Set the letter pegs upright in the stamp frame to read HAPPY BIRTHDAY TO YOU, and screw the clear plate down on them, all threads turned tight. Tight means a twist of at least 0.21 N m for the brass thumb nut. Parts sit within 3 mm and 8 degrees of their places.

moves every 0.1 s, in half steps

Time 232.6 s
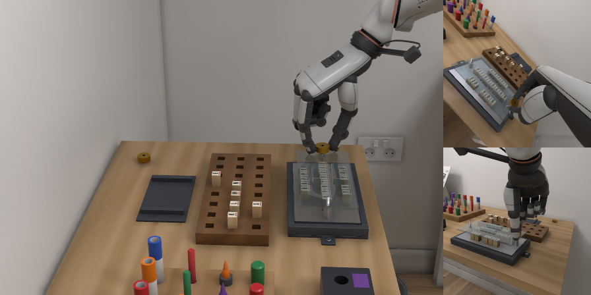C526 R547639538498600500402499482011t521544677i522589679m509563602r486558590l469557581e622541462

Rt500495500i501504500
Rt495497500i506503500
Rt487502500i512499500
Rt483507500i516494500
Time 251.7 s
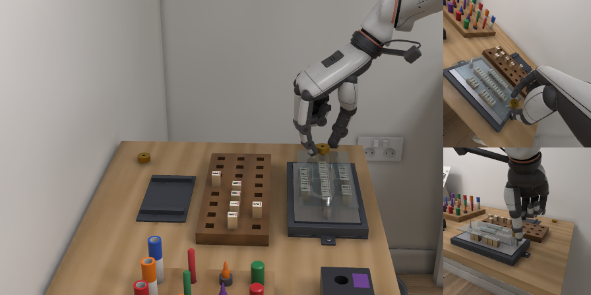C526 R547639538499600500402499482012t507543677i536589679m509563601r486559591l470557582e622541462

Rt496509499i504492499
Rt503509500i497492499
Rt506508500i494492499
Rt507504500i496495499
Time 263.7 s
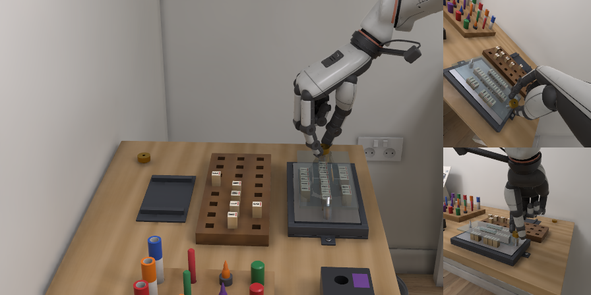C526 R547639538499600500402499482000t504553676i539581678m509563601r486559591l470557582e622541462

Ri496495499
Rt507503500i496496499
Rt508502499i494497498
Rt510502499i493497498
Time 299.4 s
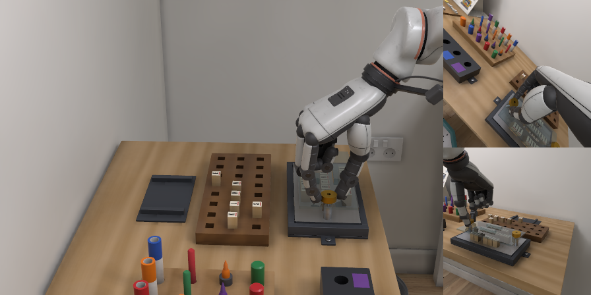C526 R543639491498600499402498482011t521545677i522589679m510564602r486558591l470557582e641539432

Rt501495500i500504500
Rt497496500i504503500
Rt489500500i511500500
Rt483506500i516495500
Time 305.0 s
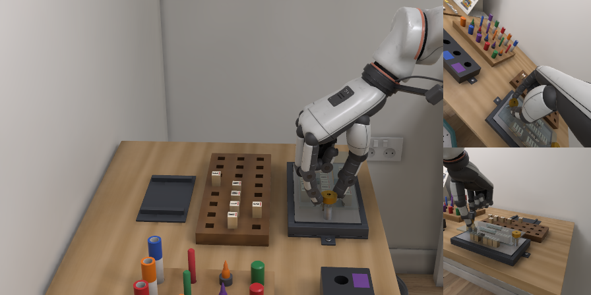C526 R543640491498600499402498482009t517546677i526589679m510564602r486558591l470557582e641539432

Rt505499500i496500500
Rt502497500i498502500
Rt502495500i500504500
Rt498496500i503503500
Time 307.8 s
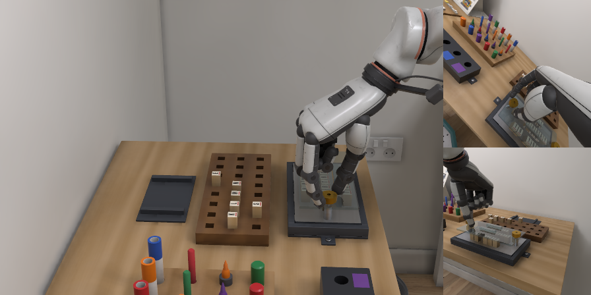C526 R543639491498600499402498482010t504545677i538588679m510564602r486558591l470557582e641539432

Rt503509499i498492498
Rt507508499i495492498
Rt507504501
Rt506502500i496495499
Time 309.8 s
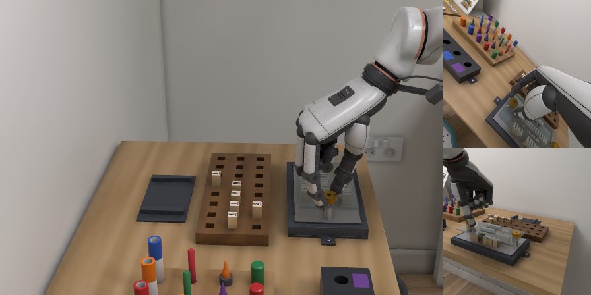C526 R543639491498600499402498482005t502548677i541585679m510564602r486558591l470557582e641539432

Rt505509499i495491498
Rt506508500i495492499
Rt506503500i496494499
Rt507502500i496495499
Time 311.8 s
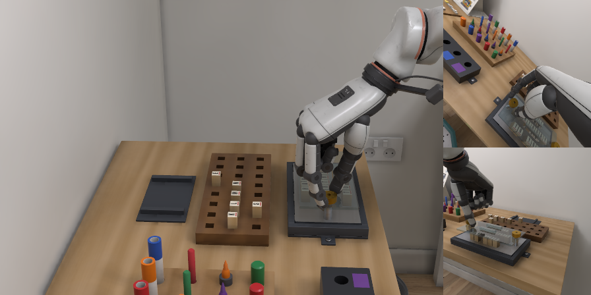C526 R543639491498600499402498482002t502550677i541583679m510564602r486558591l470557582e641539432

Rt507508499i495492498
Rt507504500i496494498
Rt506502500i495495499
Rt507501500i495496498
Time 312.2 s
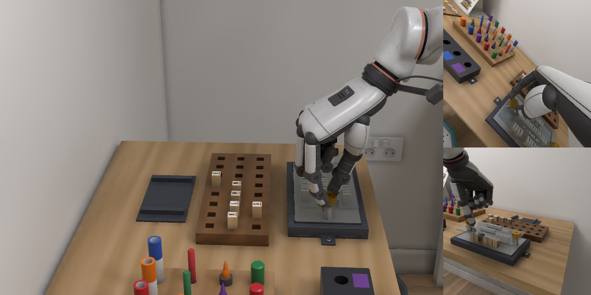C526 R543639491498600499402498482000t505553677i538582679m510564602r486558591l470557582e641539432

Rt509501499i494496498
Rt510501499i493496498
Rt511502499i492496498
Rt512503499i492495498
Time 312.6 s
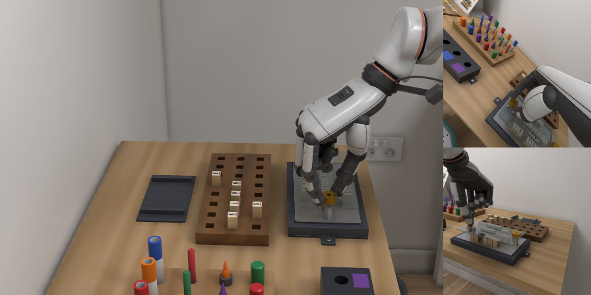C526 R543639491498600499402498482006t511548677i531587679m510564602r486558591l470557582e641539432

Rt511505499i493494498
Rt509506498
Rt504498500i497501500
Rt502495500i499504500
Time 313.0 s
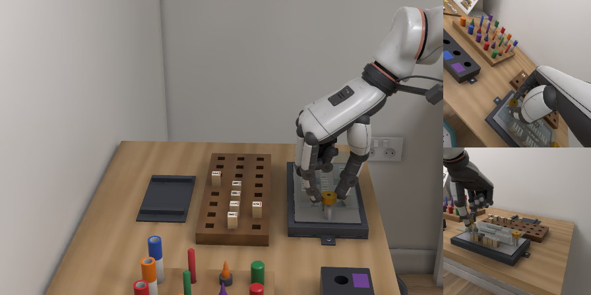C526 R543639491498600499402498482011t520545677i522589679m510564602r486558591l470557582e641539432

hold
Rt495497500i505502500
Rt487502500i512499500
Rt483506500i517494500
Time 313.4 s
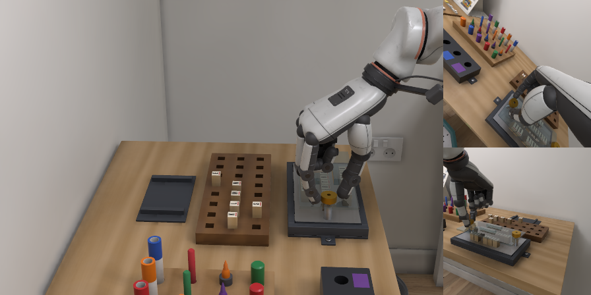C526 R543639491498600499402498482017t518540677i525592679m510564602r486558591l470557582e641539432

Rt485509499i514492499
Rt493509499i506492499
Rt501509500i499492499
Rt506509500i495491499
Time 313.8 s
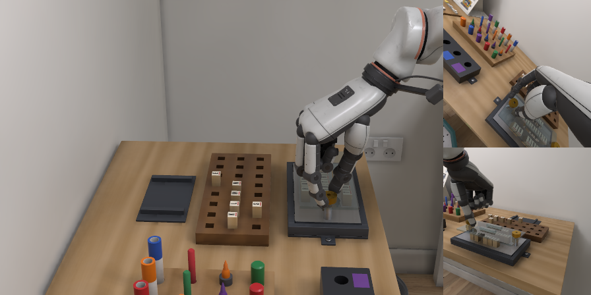C526 R543639491498600499402498482003t502550676i541584678m510564602r486558591l470557582e641539432

Rt508505500
Ri496495499
Rt507502500i495495498
Rt508501499i494496497
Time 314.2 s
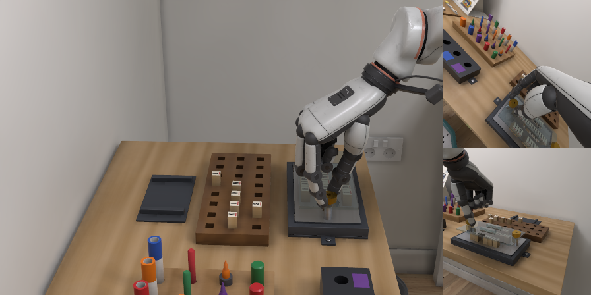C526 R543639491498600499402498482000t506552677i537583680m510564602r486558591l470557582e641539432

Rt510501499i493497497
Rt511502499i492496498
Rt512503499i493495498
Rt511504498i493494498
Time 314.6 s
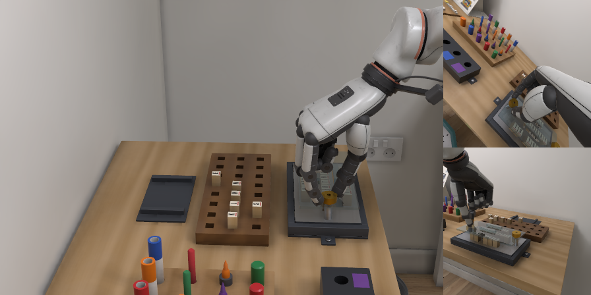C526 R543639491498600499402498482008t514547677i528588679m510564602r486558591l470557582e641539432

Rt510506498i495493498
Rt505506498
Rt503503499i499497499
Rt501497500i499502500
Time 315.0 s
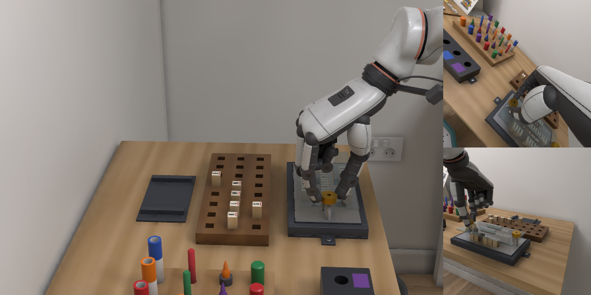C526 R543639491498600499402498482011t520545677i522589679m510564602r486558591l470557582e641539432

Rt501495500i499505500
Rt501496500i500504500
hold
hold
hold
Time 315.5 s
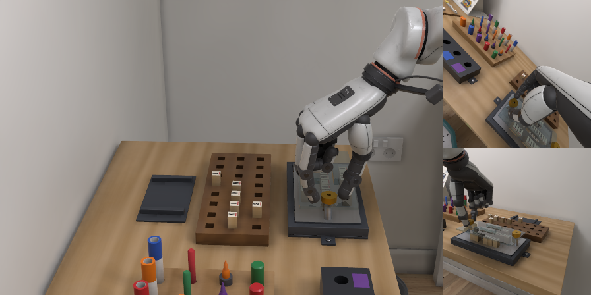C526 R543639491498600499402498482017t521540677i522593679m510564602r486558591l470557582e641539432

hold
Ri499500499m499499502r500500502l500499501
Rr500500503l500498503
Rt500502500i500497500m499498503r500499503
Rt500506500i500495500m500499502
Ri500495500
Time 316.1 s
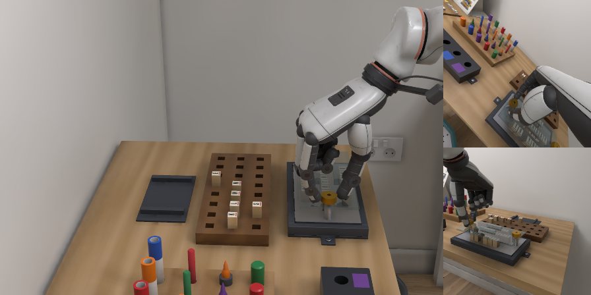C526 R543639491498600499402498482011t521543677i522590678m509562605r486557594l469555585e641539432

Rt500505500i500493500
Rt500502499i500496499
Rt500505498i501493498m500500497r500501497l501501497
Rt500506498m500499495r500500496l501501496
Rm500499495r500500496
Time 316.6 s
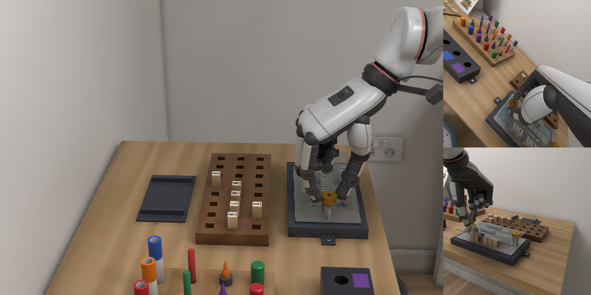C526 R543639491498600499402498482010t521544676i522588678m509562603r486557591l470556582e641539432

Rt501506499m500500495r500500496l501501496
Rm500500495r500500496
Rm500500496r500500496l501501497
Rm500500496r500501496l500501497
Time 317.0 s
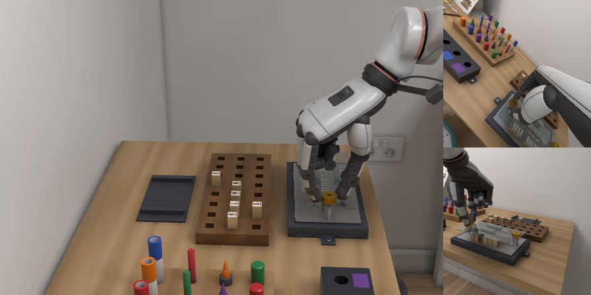C526 R543639491498600499402498482010t521544677i522588679m509562597r486557587l470557578e641539432

Rm500500496r500501496l500501497
hold
Rm500501497r499502498l500501498
hold
hold
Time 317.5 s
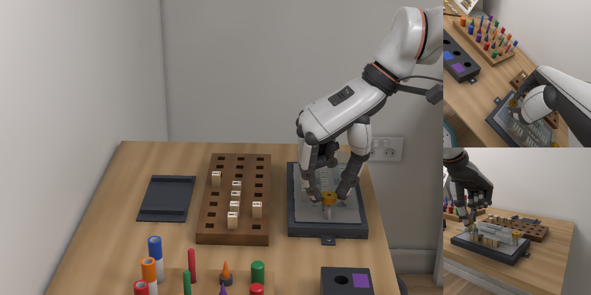C526 R543639491498600499402498482010t521544677i522588679m509563592r486559582l469558574e641539432

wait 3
Rt501505499i501495499m500500501r500500501l500500501
Rt500497500i500503500m500500503r500499503l500499502
Rt499495500i501505500m500500504r500499504l501499503
Rt494497500i506503500m500500504l501499503
Rt487501500i513499500m500500503r500500503
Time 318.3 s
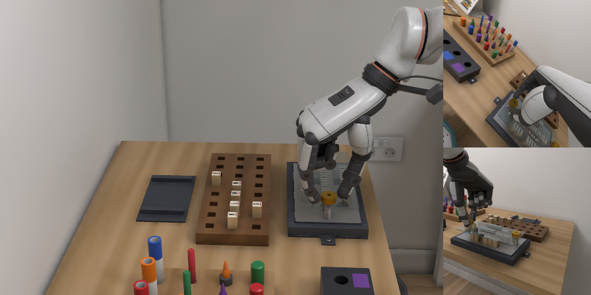C526 R543639491498600499402498482016t518541677i526592679m510563596r486558586l469558578e641539432

Rt483507500i516493500m500500503l500500502
Rt485509500i513492500r500500502
Rt494509500i505492500m500500502r500500502l501500502
Rt502509500i498492499m500500502r500500502
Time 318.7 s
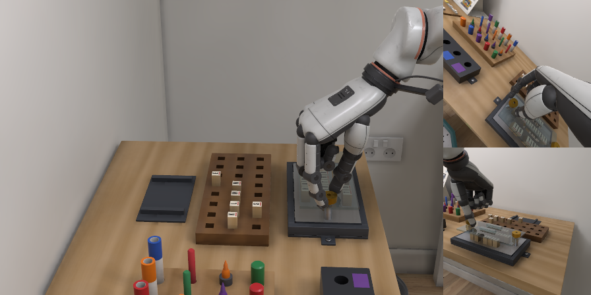C526 R543639491498600499402498482004t501549677i541584679m509563599r486558588l469558579e641539432

Rt507509499i495491498
Rt507505500r500500501l500500501
Rt506503499i495494498m500500501
Rt507502499i495495498r500500501
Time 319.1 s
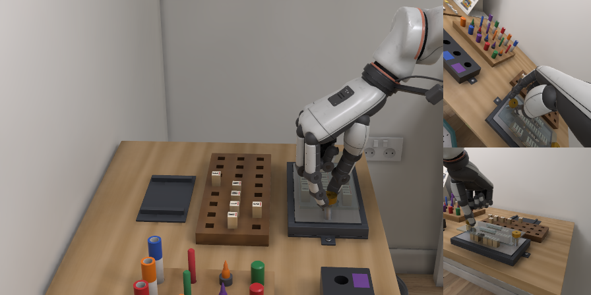C526 R543639491498600499402498482000t505553677i538583679m509563601r486558590l469557581e641539432

Rt509501499i494496498
Rt510501499i493496498
Rt511502499i492496498
Rt511503499i492495498m500500501
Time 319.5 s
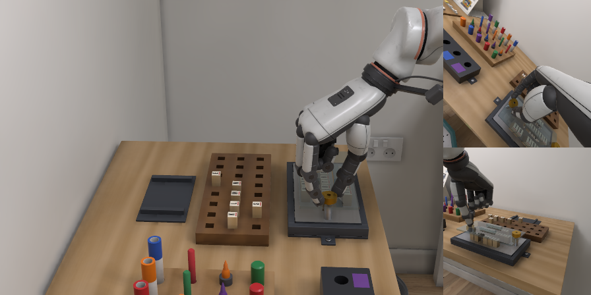C526 R543639491498600499402498482006t512547677i531587679m509563601r486558591l469557581e641539432

Rt510505499i493494498
Rt509506498i495493497r500500501
Rt505499499i497500499l501500501
Rt503496500i499503500
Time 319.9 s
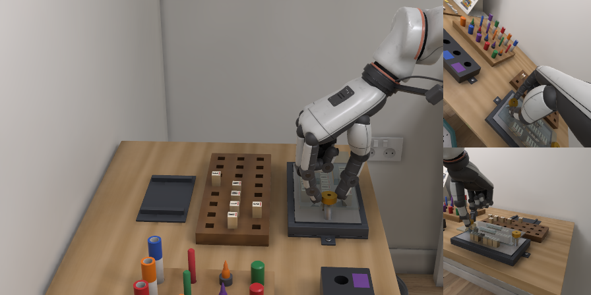C526 R543640491498600499402498482011t520544677i522589679m510563602r486558591l470557582e641539432

Rt501495500i499504500
Rt497497500i503503500
Rt490500500i510500500
Rt484506500i516495500
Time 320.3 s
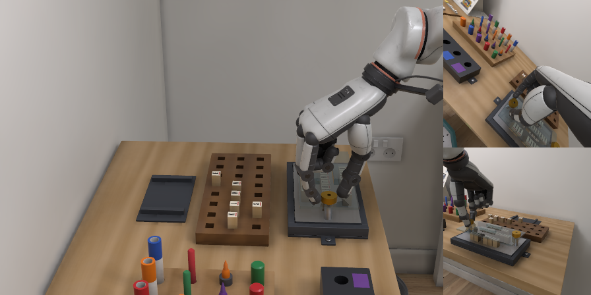C526 R543639491498600499402498482016t514541677i529592679m509563602r486558592l470557582e641539432

Rt483509500i515492500
Rt490509500i508492500
Rt499509499i500492499
Rt506509499i496491498
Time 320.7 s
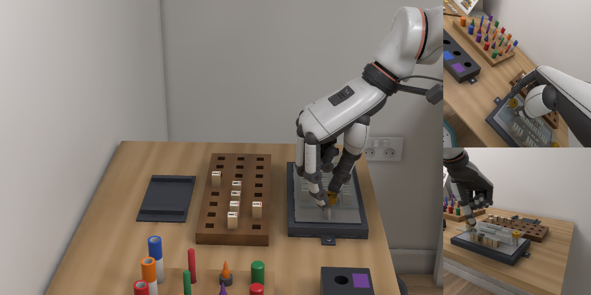C526 R543639491498600499402498482000t503552677i540582679m509563602r486558592l470557582e641539432

Rt507508499i495492498
Rt506503500i496494498
Rt507502500i496495498
Rt508501500i494496498
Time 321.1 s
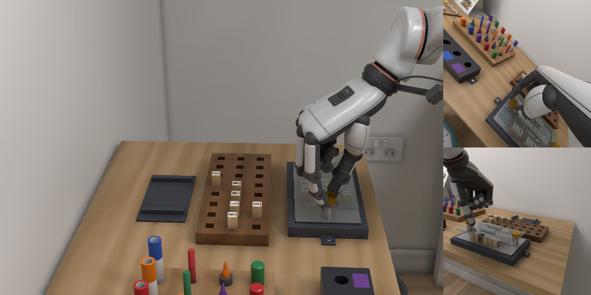C526 R543639491498600499402498482000t506552677i537583679m509563602r486558592l470557582e641539432

Rt509501499i493496498
Rt510501499i492496498
Rt511502499i492495498
Rt511504499i493494498
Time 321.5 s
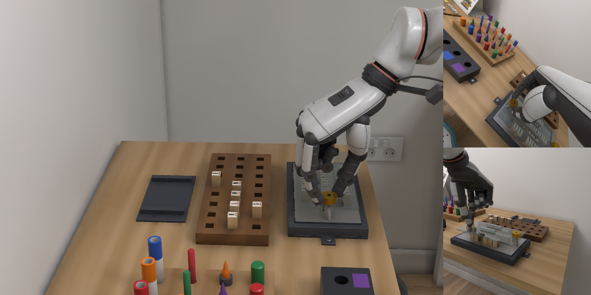C526 R543639491498600499402498482007t513547677i529587679m509563602r486558592l470557582e641539432

Rt510505498i494494497
Rt509507498i497493498
Rt504497500i498502500
R501498497t502495500i500505500
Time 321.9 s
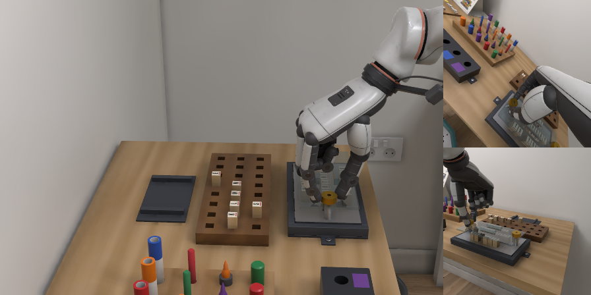C526 R543639491498600499402498482012t521544677i522590679m510563602r486558592l470557582e641539432

Rt499495500i501504500
Rt493498500i507502500
Rt485503500i513497500
Rt483508500i516492500
